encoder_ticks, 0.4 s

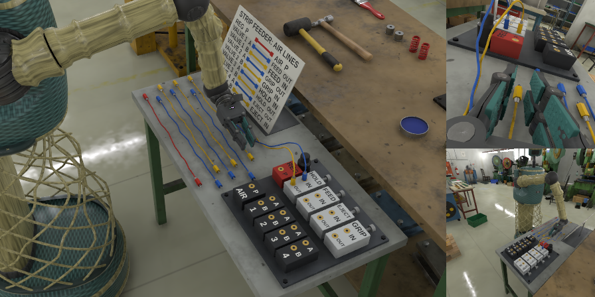R joints 106 -11 21 93 -92 -91 -13, 737 -147 789, 30 -91 -28, -95 -31 0, 22. Torso joints 636. Base. Camera 431 -1490 2052, 12 72 -69, 99 -16 0
3255,1926,2292,3110,1001,1014,1894,22,636,0,0,2048

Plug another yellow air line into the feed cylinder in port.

3242,1938,2279,3107,990,1024,1902,22,635,0,0,2048
